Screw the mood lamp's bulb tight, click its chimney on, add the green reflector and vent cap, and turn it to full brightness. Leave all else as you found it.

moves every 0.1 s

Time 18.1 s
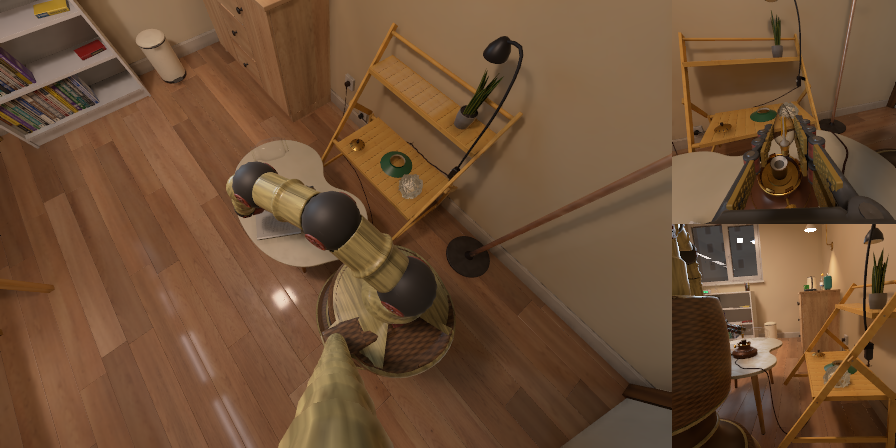C568 R472726378591522536537500407033e452620323

hold
hold
R497502505
R494506509
R495510507
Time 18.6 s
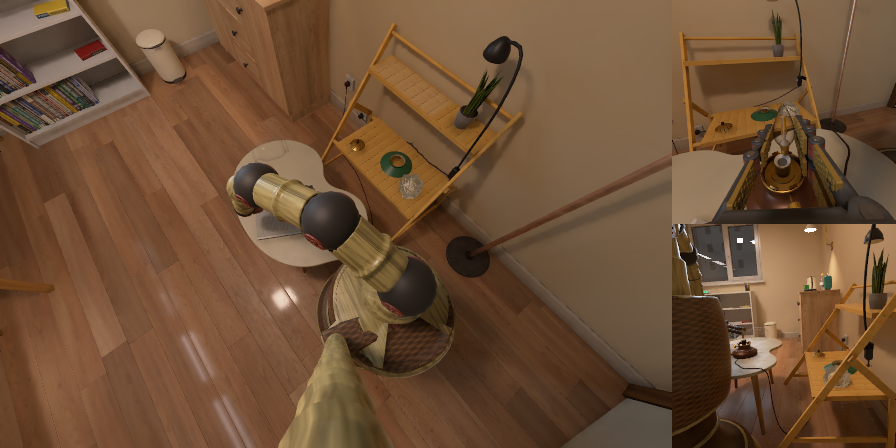C568 R470728380591522536537500407033e452623324

R499512502
R501513499
R501513500500500500500
R501513500
R502512500
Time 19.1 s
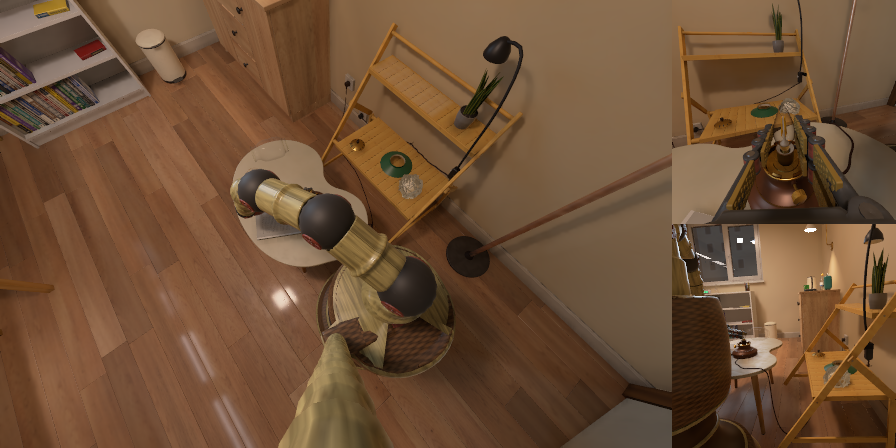C568 R470735380591521535536500407033e452630324

R501507499
hold
hold
R500500500500500501519
hold
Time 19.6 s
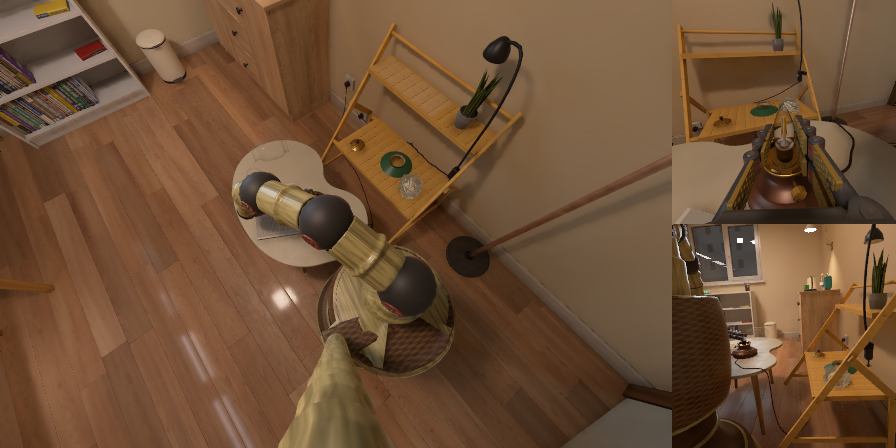C568 R470737380591521536536500407033e451632324

hold
hold
hold
hold
hold
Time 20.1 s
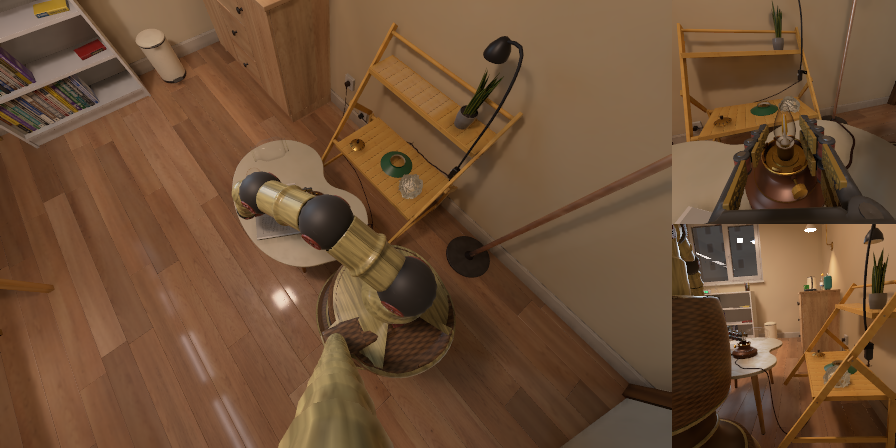C568 R470737380591522536536500407052e452632324

hold
R502497500498500506500
R503495500493500517500
R503493502489500527500
R503494501487500534500
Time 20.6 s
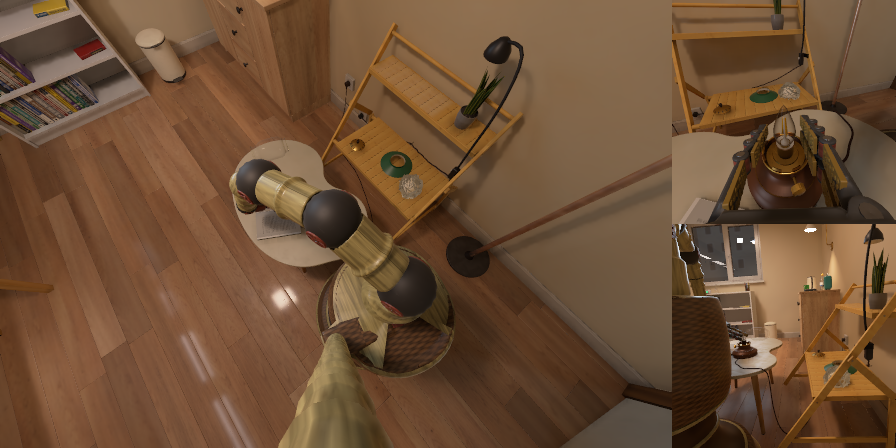C568 R471736380584542533537500407052e455617325

R504496501485500538500
R504497501484501540500
R504498500483501540500
R503499500483501540500
R502498501484498536500
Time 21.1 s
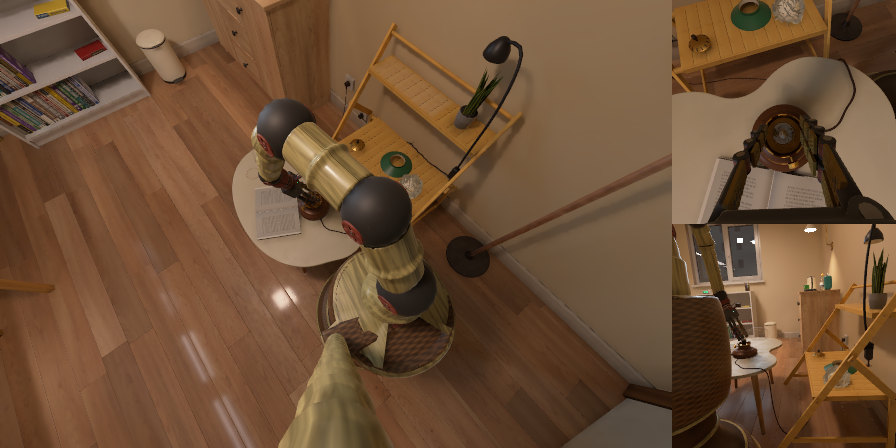C568 R471736380537592515537500407052e479582331

R501498502487490526500
R501499502490483518500
R501500500491480514500
R501499500492481512500
R501499500495487508500
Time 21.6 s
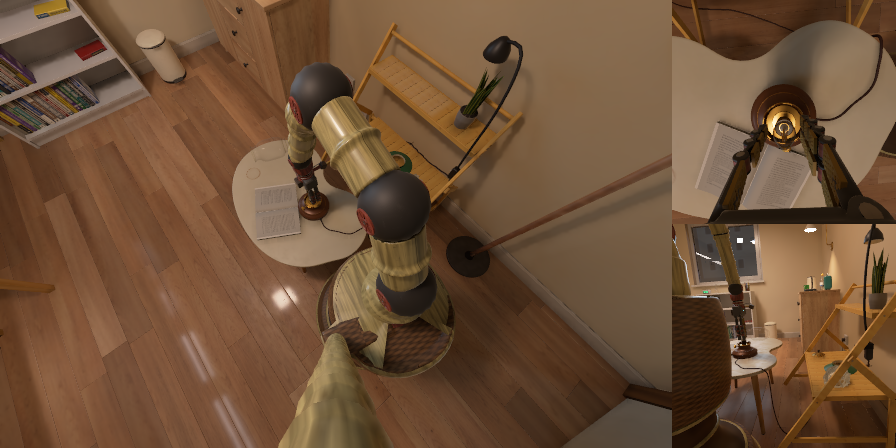C568 R472736381503600502560499420052e493573338

R501499500498494504500
hold
hold
R500499499
hold
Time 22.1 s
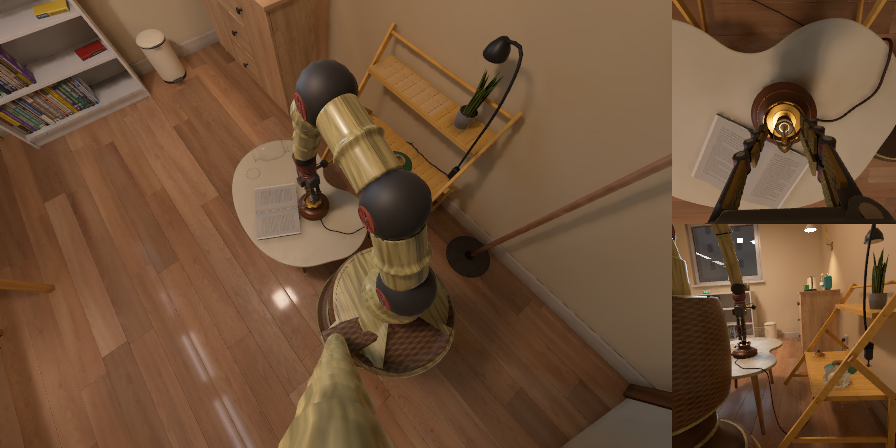C568 R472736381500600500564500423052e495573339

hold
hold
R500498499499500500491
R500497498499500500478
R500497499
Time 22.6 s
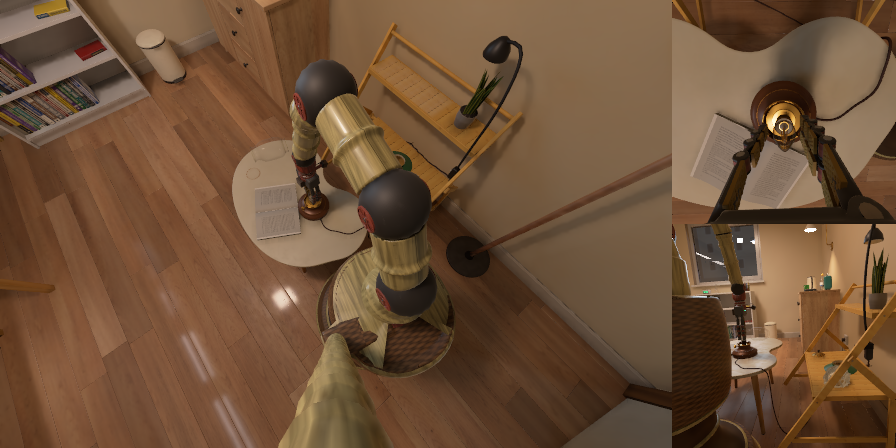C568 R471736381500600499564499423052e494573339

hold
hold
hold
hold
hold
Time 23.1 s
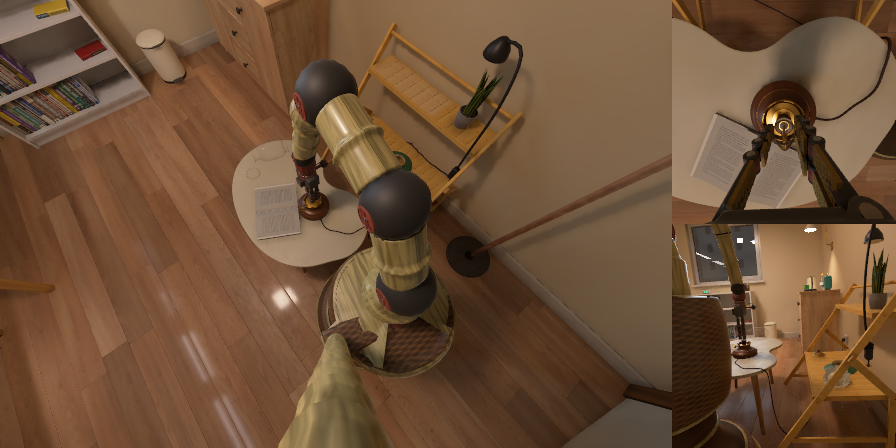C568 R471736381500600499564499423033e494573339

hold
R500499500500504500500
R500499500501523500496
R500500499501545500500
R500500500500557500500
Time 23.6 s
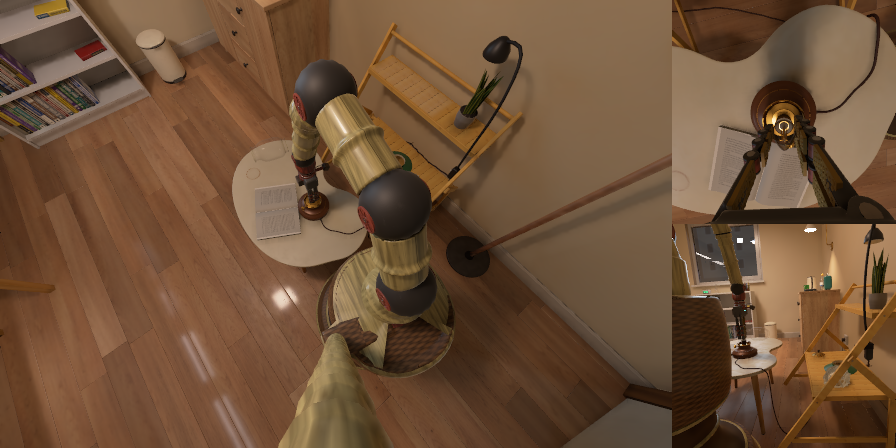C568 R471736381500600500538500407033e494573339

R500501499500559500500
R501501499500560499500
R501501499500560499500
R501501499500560500500
R500501499501560500500
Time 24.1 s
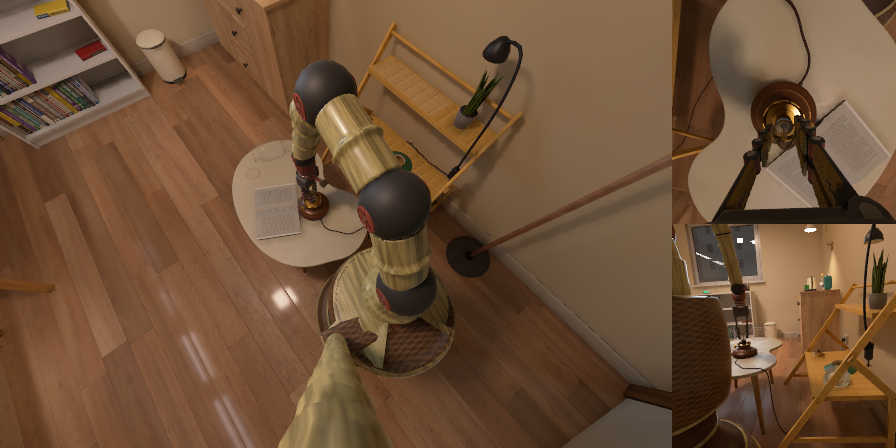C568 R471736381500600499438500421032e494574340

R500501499501560499500
R500500499500560499500
R500500499500560500500
R500500499500560500500
R500500499501560500500
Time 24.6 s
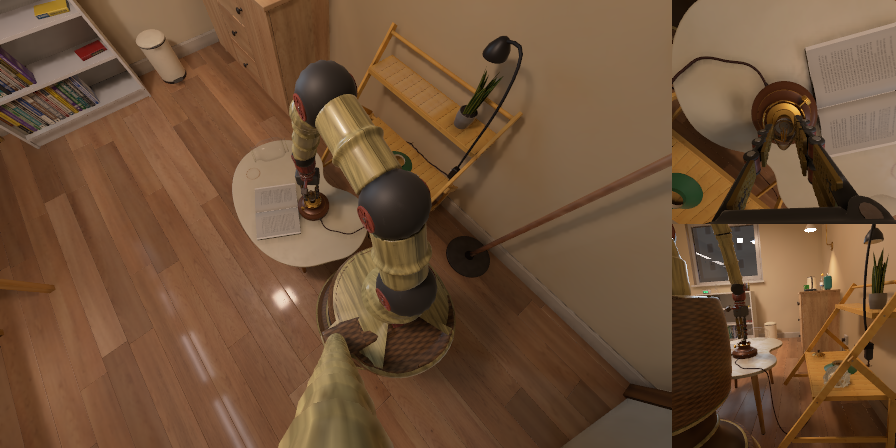C568 R471736381501600499401501515032e494574339

R500500499501560500500
R500500499500560500500
R500500499500560500500
R499500499500560500500
R499500499501560499500
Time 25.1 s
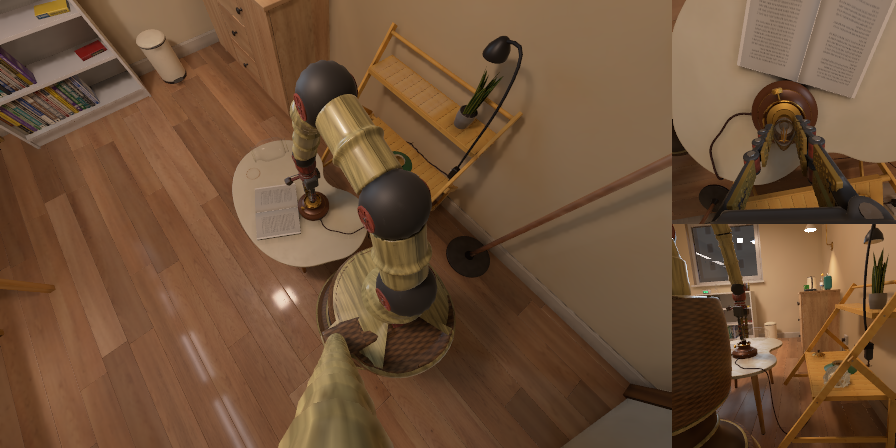C568 R471736381500600499464501593032e494574340

R499500499501560499500
R500500500501560500500
R500500500500559500500
R500500500500556500510
R500500500501536500500
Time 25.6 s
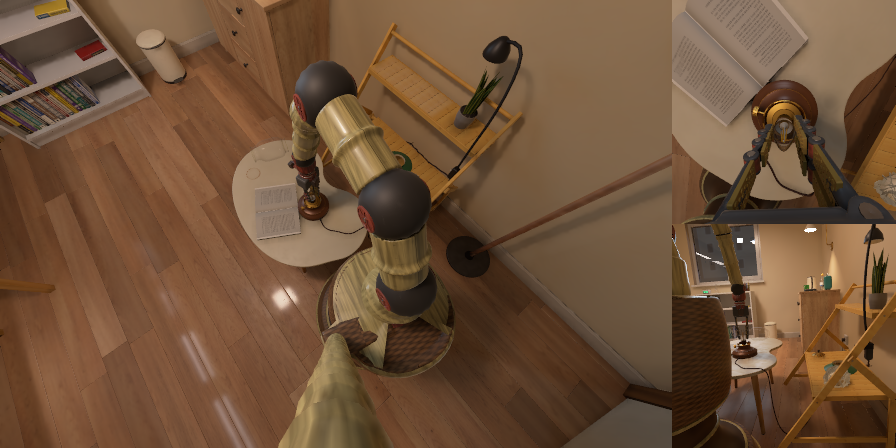C568 R471737381500600499562501578032e494574340

R500500500501515500500
hold
hold
hold
R501498499500496500500
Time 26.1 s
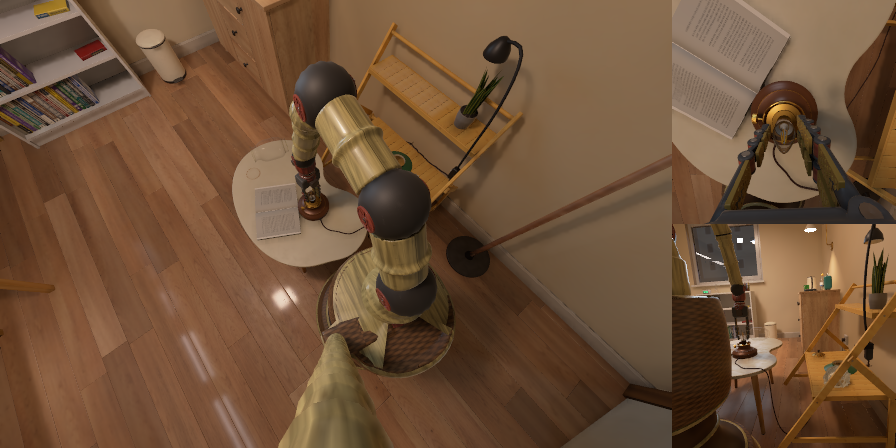C568 R471737381500600500572500569043e494574339

R501498499500477500500
R501497500500456501500
R501497500500444501500
R501497500499441501500
R501498499499441501500
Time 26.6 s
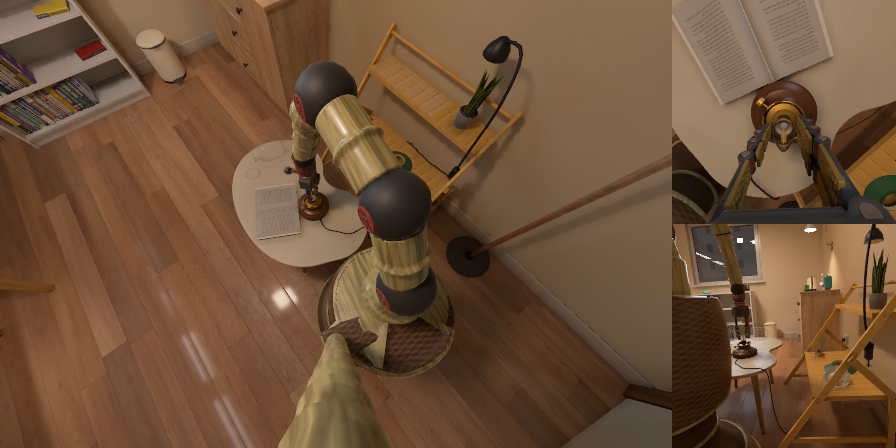C568 R471737381500600500509500600043e494574339

R501498500500441501500
R501498499500441501500
R501498499500441501500
R501499499500441501500
R501499500500441501500
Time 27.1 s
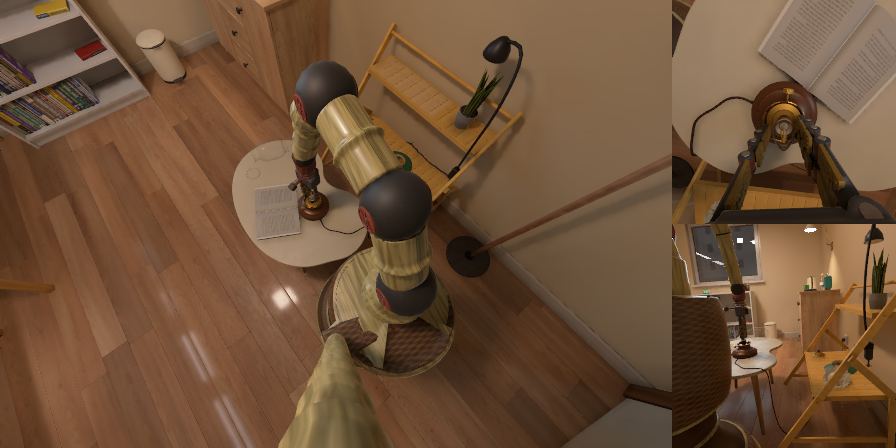C568 R471736381500600500419500558043e495574339

R501499500500441500500
R501498500500442500500
R501498499499442500500
R500498499499441501500
R500499500500441501500
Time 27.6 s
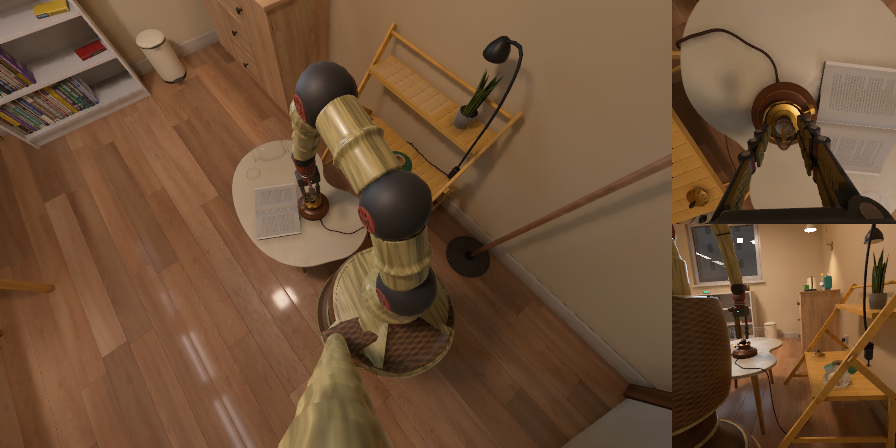C568 R471736381501600499409500459043e494574339

R501499500500441501500
R501498500500441501500
R501498500500441501500
R501498500500442501500
R501499499500442501500
